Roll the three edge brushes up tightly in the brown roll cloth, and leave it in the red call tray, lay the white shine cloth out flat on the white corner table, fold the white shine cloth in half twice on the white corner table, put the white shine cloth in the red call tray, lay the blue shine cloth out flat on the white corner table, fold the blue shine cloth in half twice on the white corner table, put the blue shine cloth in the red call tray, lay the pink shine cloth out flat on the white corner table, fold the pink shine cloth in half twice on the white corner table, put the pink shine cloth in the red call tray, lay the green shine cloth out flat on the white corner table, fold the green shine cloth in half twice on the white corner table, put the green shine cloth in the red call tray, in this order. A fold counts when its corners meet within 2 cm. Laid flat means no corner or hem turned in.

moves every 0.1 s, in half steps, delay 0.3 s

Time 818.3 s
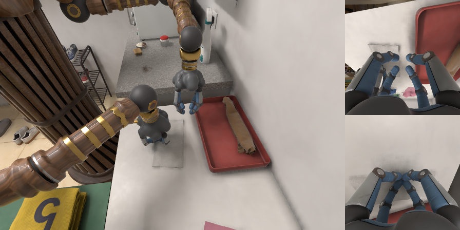C547 R480643348503598521572484568005t500486673i511499672m500510671r489499672e400574265 L513624373496597476572519566034t500527679i526500679m500473679r474500679e492539490

R502500498t500508496i487501492m500486492r513501492e502502502
Rt500494506i508501507m500509507r492501507
Rm500509507
Rt500492504i508501505r491501505
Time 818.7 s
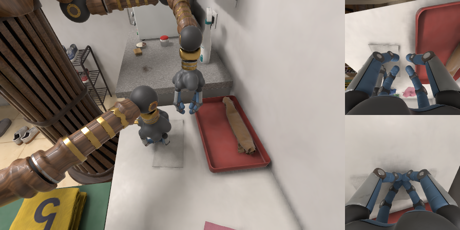C547 R481643348503598521572484568003t500487673i510499672m500509672r490499672e400574264 L513624373496597476572519566034t500527679i526500679m500473679r474500679e492539490

Rt500502499i492500496m500491496r507500497
R498498500t500509495i481500489m500480489r517501491
Rt500511494i479500487m500479487r519500489
Rt500509495i485501491m500485490
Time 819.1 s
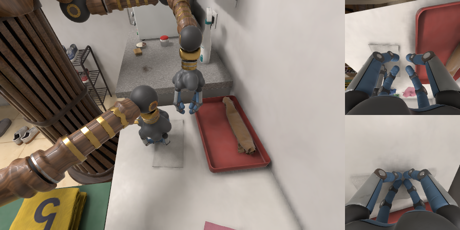C547 R481643348503598520572484568011t500485676i516500677m500516677r485500676e400573264 L513624373496597476572519566034t500527679i526500679m500473679r474500679e492539490

Rr514501491
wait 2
R500496502t500511493i481501487m500481487r518501487
R498490502t500512493m500480487r519501487
R498484500i481501487
R498484500
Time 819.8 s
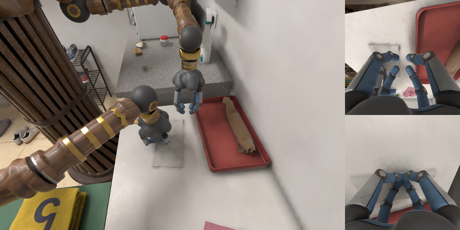C547 R481643348503598521572484568002t500488675i510499674m500510675r490499674e401573264 L513624373496597476572519566034t500527679i526500679m500473679r474500679e492539490

R500488500t500507495i487501490m500486490r513501491
R500492502498500498500t500494500i503501499m500503498r496501499
R500494502496500496500t500482503i519501503m500519503r481501503
R502496500494502496500t500481504i523501505m500523505r477501505
